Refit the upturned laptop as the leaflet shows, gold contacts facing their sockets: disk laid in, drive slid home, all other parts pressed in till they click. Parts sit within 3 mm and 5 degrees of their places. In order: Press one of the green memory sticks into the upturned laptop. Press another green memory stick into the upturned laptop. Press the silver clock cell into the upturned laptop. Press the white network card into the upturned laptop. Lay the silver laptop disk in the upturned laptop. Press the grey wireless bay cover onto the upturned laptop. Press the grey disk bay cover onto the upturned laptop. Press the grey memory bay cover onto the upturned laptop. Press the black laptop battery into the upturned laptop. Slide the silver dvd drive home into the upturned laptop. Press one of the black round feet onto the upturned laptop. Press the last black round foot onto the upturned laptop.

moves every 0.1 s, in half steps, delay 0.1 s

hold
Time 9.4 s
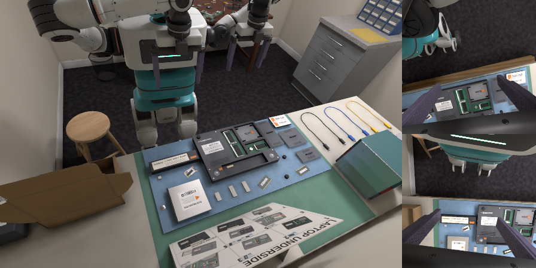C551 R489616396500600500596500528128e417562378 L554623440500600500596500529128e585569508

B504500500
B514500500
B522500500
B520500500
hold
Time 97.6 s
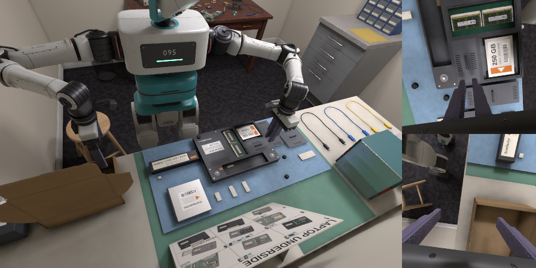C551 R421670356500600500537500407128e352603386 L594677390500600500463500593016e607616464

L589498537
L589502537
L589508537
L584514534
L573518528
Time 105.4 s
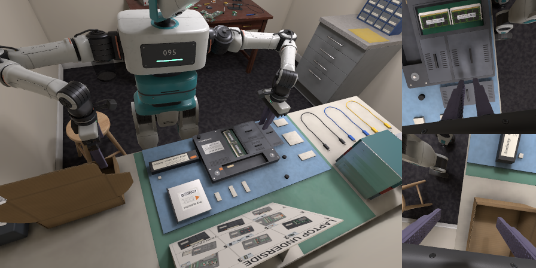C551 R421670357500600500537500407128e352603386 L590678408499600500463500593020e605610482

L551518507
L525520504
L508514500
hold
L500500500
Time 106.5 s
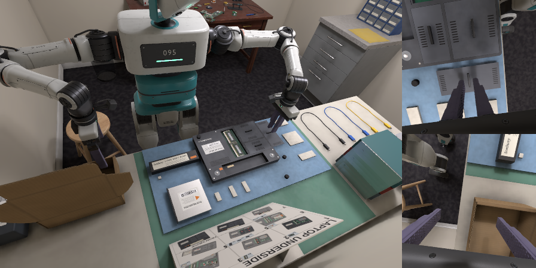C551 R421670356500600500537500407128e352603386 L602685410500600500463500593020e605609485

L500528500
L500518500
L500508500
hold
hold
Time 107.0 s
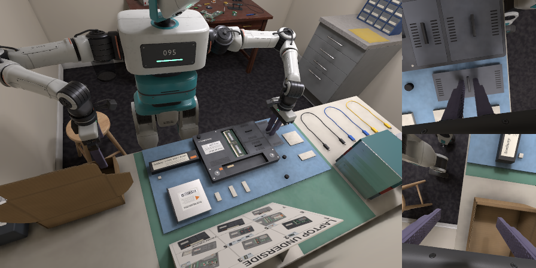C551 R421670356500600500537500407128e352603386 L602691410500600500463500593020e605609484

L500500500500500500480
hold
hold
hold
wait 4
L500482500
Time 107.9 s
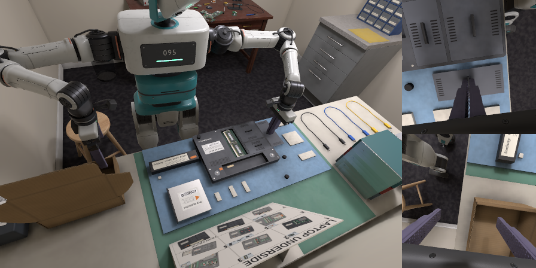C551 R421670356500600500537500407128e352603386 L602691410500600500463500593004e605609484

L496462498
L476444489
L453438479
L429452468
L412472462
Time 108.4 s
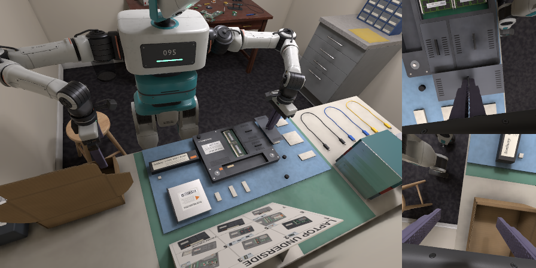C551 R421670357500600500537500407128e352603386 L592677406500600500463500593004e606611480

L407486459e507522425
L405494457e503522421
L405500457
L407508459
L412512462
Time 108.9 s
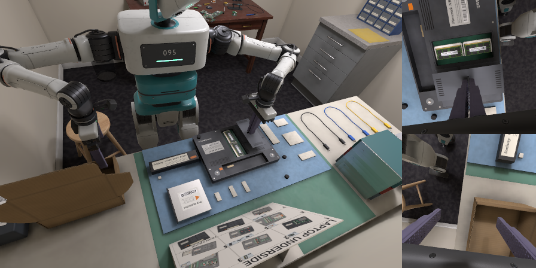C551 R421670356500600500537500407128e352603386 L568676395500600500463500593004e606616462

L422518466
L446524477
L472524488
L489514494
hold
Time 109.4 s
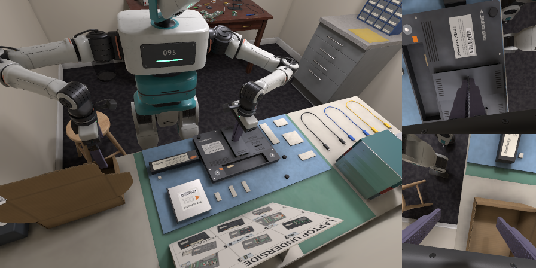C551 R421670356500600500537500407128e352603386 L553681388500600500463500593004e602623444

L500500500
hold
L500502500
L500506500
L500512500
L500512500
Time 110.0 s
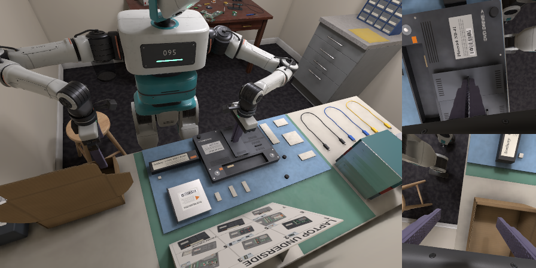C551 R421670356500600500537500407128e352603386 L553682388500600500463500593004e602624444

L501512501
L501512501
L500512500
L500512500
L500518500
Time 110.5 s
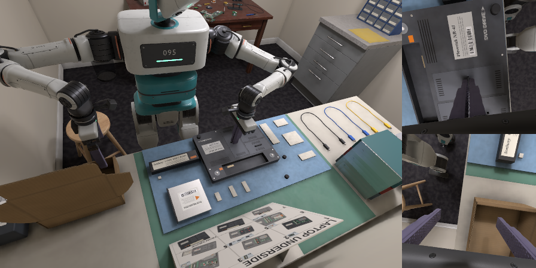C551 R421669357500600500537500407128e352603386 L553685388500600500463500593004e602625445

L500522500
L500526500
hold
hold
L500514500
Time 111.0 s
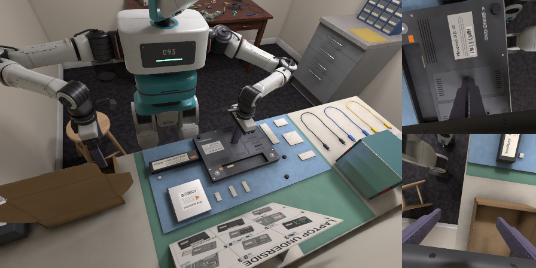C551 R421670357500600500537500407128e352603386 L553685388500600499463501593004e602625445

L500504500501500499512
L500502500
L500500500500500500500
hold
L500500500
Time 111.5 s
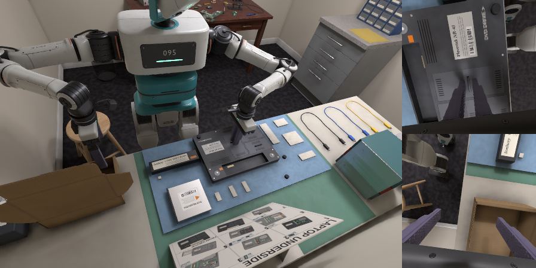C551 R421670356500600500537500407128e352603386 L553685388500600500463500593016e602625445

hold
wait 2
L496484498
L487466495
L460460483
L429464471500500500540
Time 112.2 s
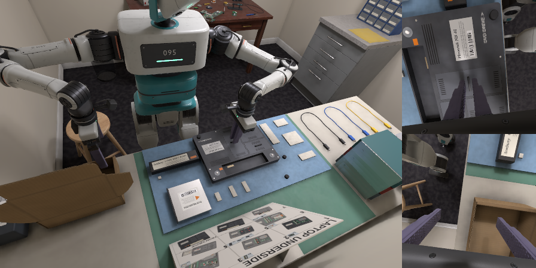C551 R421669357500600500537500407128e352603386 L551680387500600499463501593016e602624443

L412476464500500500540e456496409
L405488463500500500540e451482409
L405496463500500500540e444484413
L407498461500500500540
L404500461500500500529e433486426
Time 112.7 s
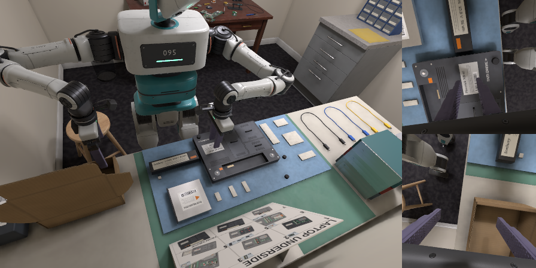C551 R421670357500600500537500407128e352603386 L526676377501600500463500593045e589622419

L404500461e432474433
L407502461
L407506461
L411512463
L420516468
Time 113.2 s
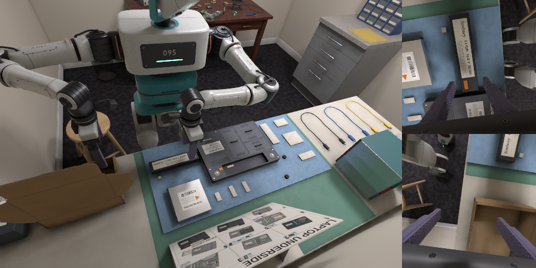C551 R421670356500600500537500407128e352603386 L499676366501600501463500593064e568618400

L444520478
L469522488
L489516494
hold
hold
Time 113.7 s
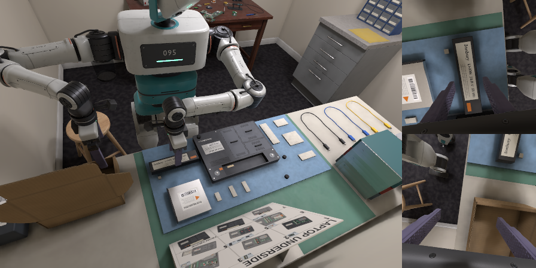C551 R421670356500600500537500407128e352603386 L489681362501600500463500593064e555620394

hold
L499510499500502503500
L496520498
L497526497499500501500
L499528499
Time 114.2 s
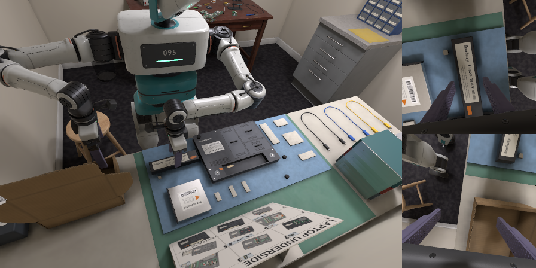C551 R421670356500600500537500407128e352603386 L488684361500600500464500593064e556621395

L500524500
L500514500
L500506500
hold
hold
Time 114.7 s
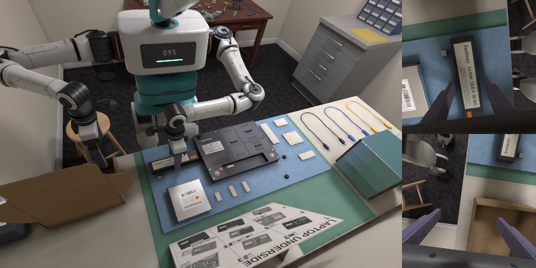C551 R421670356500600500537500407128e352603386 L488688361499600499463500593064e556624395

L499500499500500500474
hold
L500500500
hold
hold
hold
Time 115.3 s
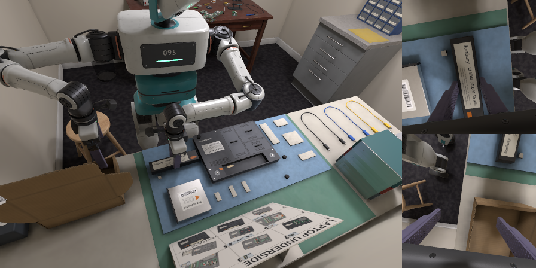C551 R421670356500600500537500407128e352603386 L488688361499600499463500593048e555624395

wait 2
L500480500
L503456500
L514432500500496500500
L530420505500490500500
L559432508500468500500
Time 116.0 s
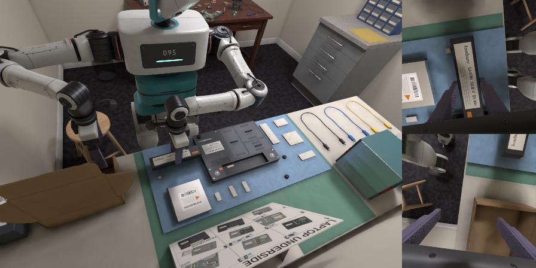C551 R421670356500600500537500407128e352603386 L490677361499600499461500592048e557620395

R503500500 L582458509501446501500
R518500505 L590480509503432500500
R538500508 L589490510501424499500
R565500511 L582494509501420499500
R586500510 L579498508503418500500
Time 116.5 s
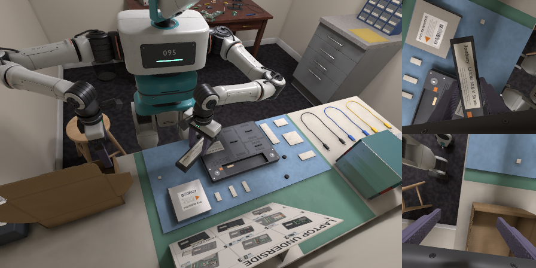C551 R429670358500600500537500407128e357602379 L515669364499600499412500548048e577616406

R596502506 L578500507501416501500
R600504499e589486434 L576500508500414500500
R601504491e591482442 L573498508501414499500
R598506482 L572498507501414499500
R594510472 L572498507501414499500
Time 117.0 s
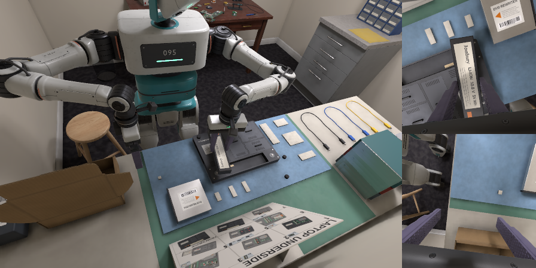C551 R454670357499600500537500407128e377599365 L534669366499600500403499475048e587617416

R592512464 L572498507500414500500
R589512455 L573500508500414500500
R584514449 L573500508501414499500
R578516440 L576498508501416499500
R575518433 L579498508500418500500
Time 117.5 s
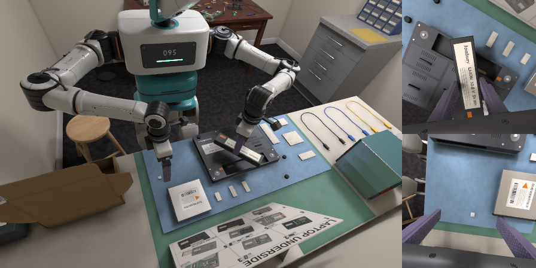C551 R479674346499600501537501407128e403600356 L554669369499600500455500411048e596617428

R570518429 L583500507500420500500
R566520427 L585502509500422500500
R559518426 L586504510501430499500
R549516430 L583508510501444499500
R533512445 L563512506500466500500
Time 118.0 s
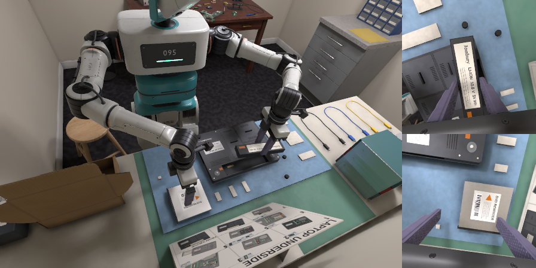C551 R498679327499600501537501407128e428605356 L578671371499600500526500403048e602617440

R520510462 L538514503500484500500
R508504479 L515508502
hold
hold
R499500499
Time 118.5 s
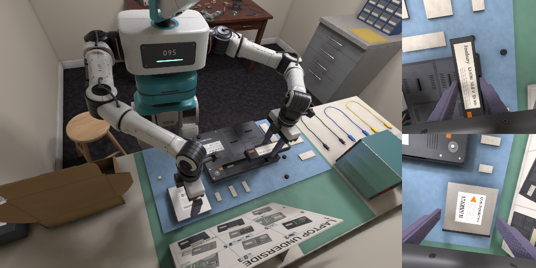C551 R502681321500600500537500407128e438608359 L585673372499600500537500407048e603617444

R500502497500500500500
R500510494504500502500
R500520494508500503500
R500526497508500503500
R499528499504500502500
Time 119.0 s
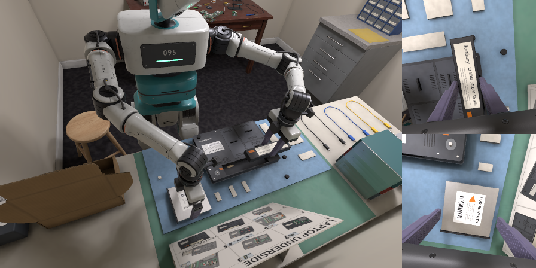C551 R503685320498600505537505407128e444611361 L585673372499600500537500407048e603617444

R499522499
R499516499
R498508504500500500500
R498502507
R498500504497500500500
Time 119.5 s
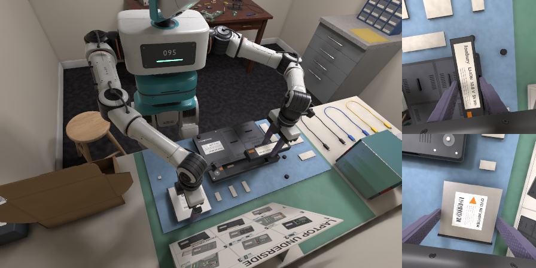C551 R502689320498600506537506407128e444613361 L585673372499600500537500407048e603617444

R499502501493500498500
R499504501492500497500
R499504501494500497500
R499508501497500497500
R500512500
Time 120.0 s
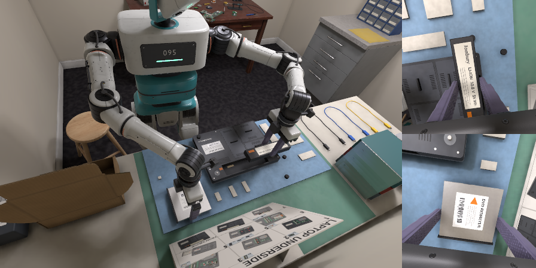C551 R502689321500600500537500407128e439612359 L585673372499600500537500407048e603617444

R500510500500500500500
R500504500501500501482
hold
R500502500
hold
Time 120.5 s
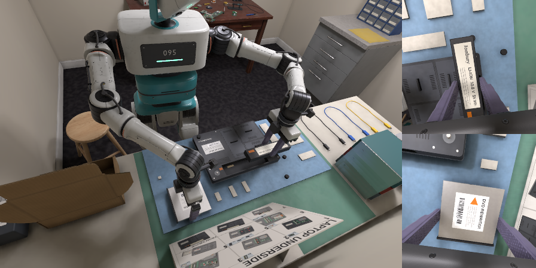C551 R502691320500600500537500407128e439613359 L585673372499600500537500407048e603617444

hold
hold
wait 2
R498486504
R497472514
R491466544499498499500
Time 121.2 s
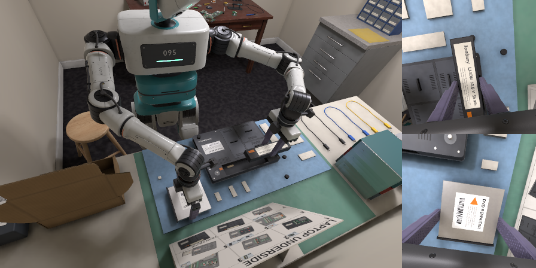C551 R502689321500600500537500407127e438612359 L585673372499600500537500407048e603617444

R483472576
R480484593500496500500
R480494598503494500500e458480493
R480498598504494502500e466484496
R480500598503494500500
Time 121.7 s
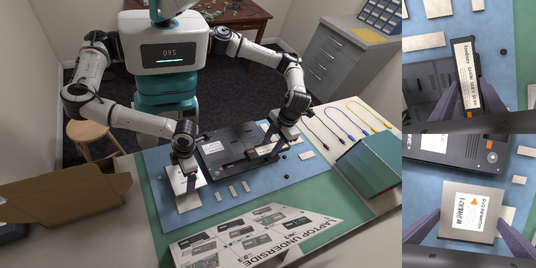C551 R497684343500600499540499409127e424606356 L585673372499600500537500407048e603617444

R480506593501496501500
R483510581501496501500
R488516558
R493518534
R498510515
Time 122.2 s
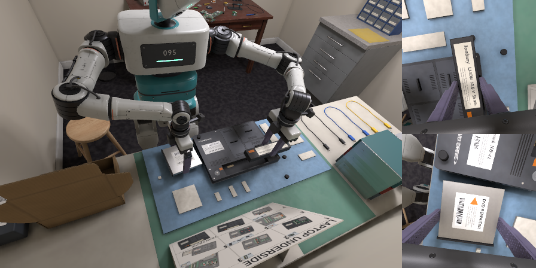C551 R493687364500600499544499410127e419606355 L585673372499600500537500407048e603617444

hold
R500500500
hold
hold
R504500502
R508500503
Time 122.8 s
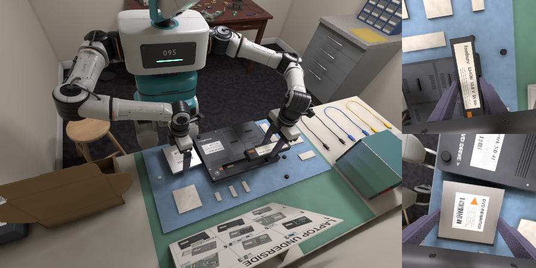C551 R493688365500600500544500410127e419607355 L585673372499600500537500407048e603617444

R510498505
R510498505
R508500503
R504502502
hold
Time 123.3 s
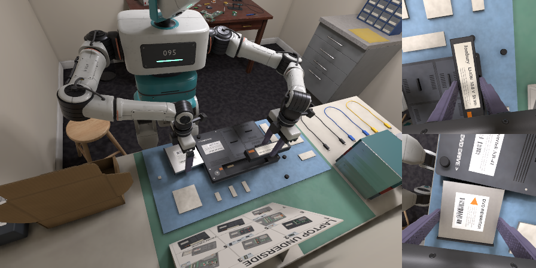C551 R495689366500600500543500410127e422607355 L585673372499600500537500407048e603617444

R501502501
R501500499
R503498497
R504496496
R504498496
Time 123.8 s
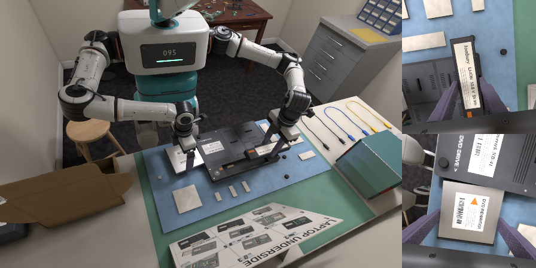C551 R496689366500600500544500410127e422607355 L585673372499600500537500407048e603617444

R503498497500502500500
R504498502499506499500
R506498503499508499500
R507498504499508499500
R505498506499508499500
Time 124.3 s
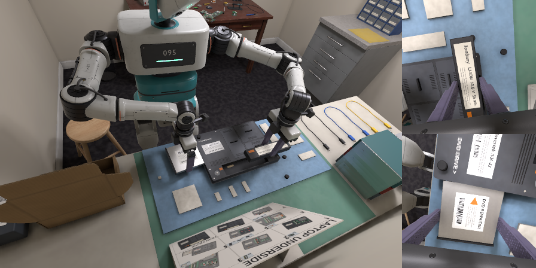C551 R496689367499600500541500409127e423607355 L585673372499600500537500407048e603617444

R505498506499506499500
R507498504500504500500
R507498504
R507498504
R507500504
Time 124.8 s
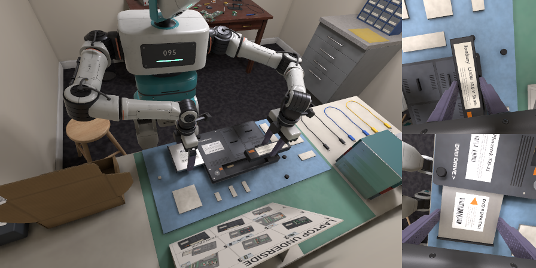C551 R498689368499600500537500407127e425607356 L585673372499600500537500407048e603617444

R506500503
hold
hold
R506498503
R514498506
R524498511
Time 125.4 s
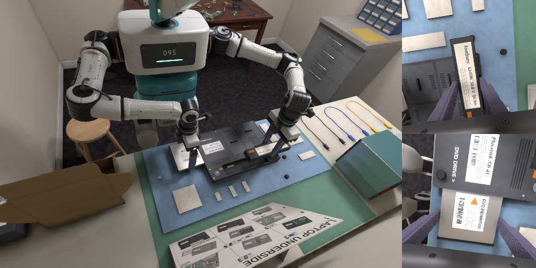C551 R500689369500600500537500407127e428608356 L585673372499600500537500407048e603617444

R532498514
R534498512
R529500511
R519500509
R513500505499500499510
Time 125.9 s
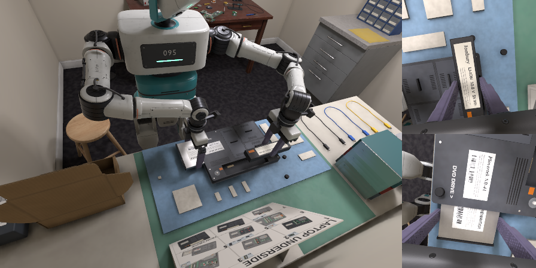C551 R507689372499600500537500407127e435608358 L585673372499600500537500407048e603617444

hold
R500498500
R497486500
R492472497500500500500
R473474489
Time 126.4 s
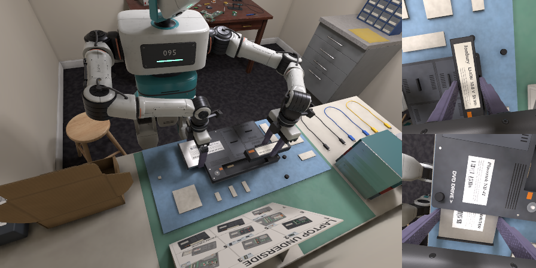C551 R509687373500600500537500407128e435607358 L585673372499600500537500407048e603617444

R455484481500500500490
R448494480500500500460
R448498480500500500460
R450500481501500501460
R453502481501500501460
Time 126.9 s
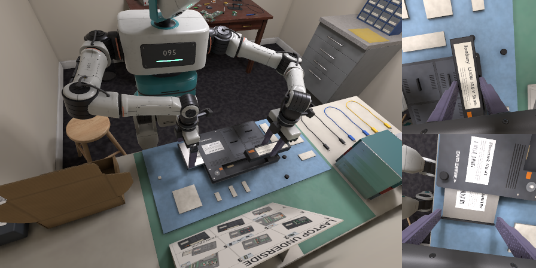C551 R498684368500600500537499407116e424605356 L585673372499600500537500407048e603617444

R465510486500500500460
R479518492500500500460
R490526498500500503460
R500528500501500501475
R510518505500500500500
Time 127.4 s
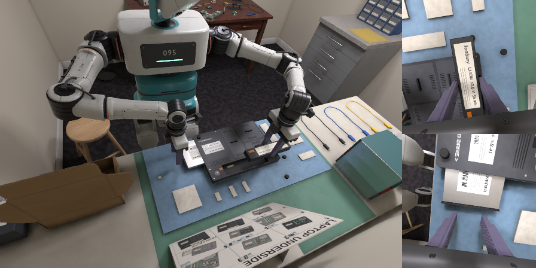C551 R490687365500600500537500407047e416607355 L585673372499600500537500407048e603617444

R519506509
R532500514
R542500516e539496504
R546500517
R546500517
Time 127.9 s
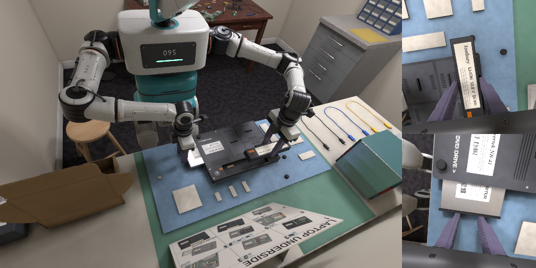C551 R496690368500600500537500407040e424608355 L585673372499600500537500407048e603617444

R542500518
R536500515
R531498512
R524498511
R517500506
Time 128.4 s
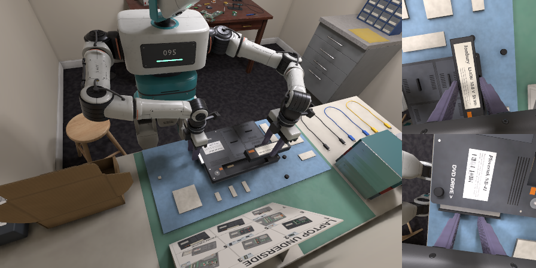C551 R507690372499600500537500407040e435609358 L585673372499600500537500407048e603617444

R510500505
hold
R504500502
hold
hold
R499484499
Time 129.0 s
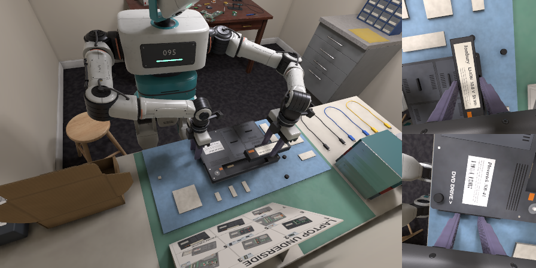C551 R509690373499600500537500407040e437609358 L585673372499600500537500407048e603617444

R489464497
R470442495
R453430497
R429442498
R408464495
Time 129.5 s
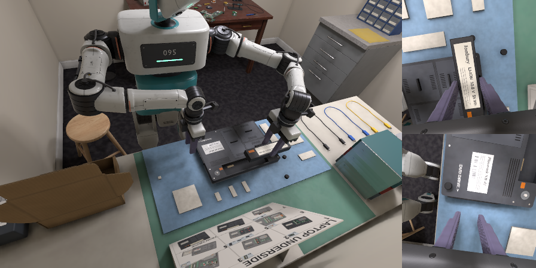C551 R502676372500600500537500407040e430603357 L585673372499600500537500407048e603617444

R397482495 L500498500500498497500
R394490495
R394494495 L500496500500500500500
R394496495e395494519
R394498495e394498527 L500498500
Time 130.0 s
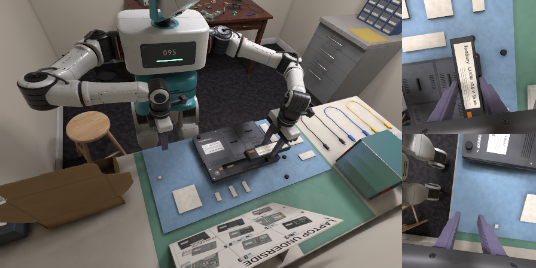C551 R473672370501600500537499407040e402600356 L585673372500600500537500407048e603617444

R394500495e393500537
R393500496
R394498498
R394496495
R394498495
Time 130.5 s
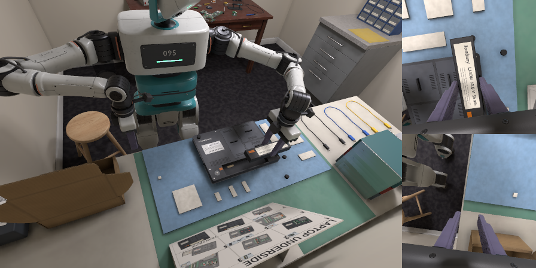C551 R444671369501600500537499407040e371600368 L585673372500600500537500407048e603617444

R394498495
R393498496
R394498495
R394498495 L497498500
R394498495 L486498494
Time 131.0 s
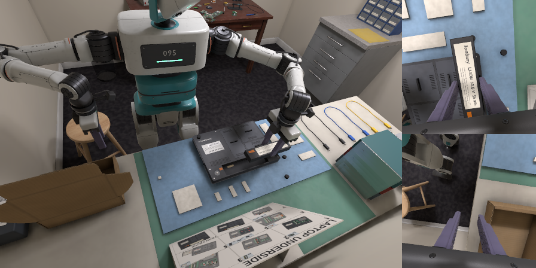C551 R415671367501600500537500407040e346606394 L585673372500600500537500407048e603617444

R394498495 L469498485
R393498493 L447498473
R394498495 L429500465
R398498496e492520570 L424504462
R407498497 L430510466
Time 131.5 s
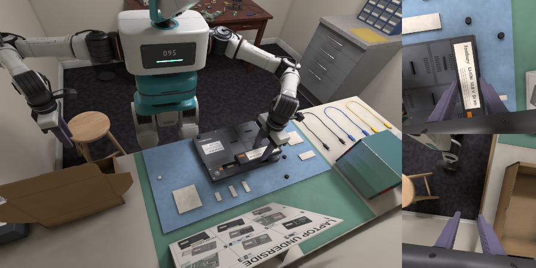C551 R385670366501600500537500407040e337611421 L572674365500600500537500407048e600619436

R431498496 L451514477
R455498498 L472514488
R477498499 L489508494
hold
hold
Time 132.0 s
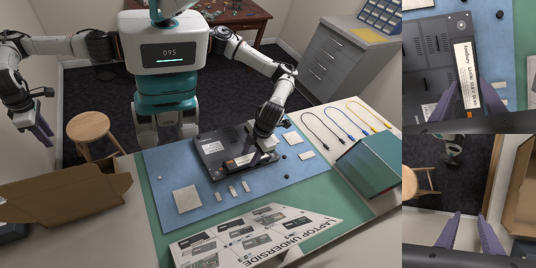C551 R371669365500600500537500407040e336613431 L563677361500600500538500407048e595621428

hold
R500500500 L499502501500502500500
L499508501
L500512500
L500510500
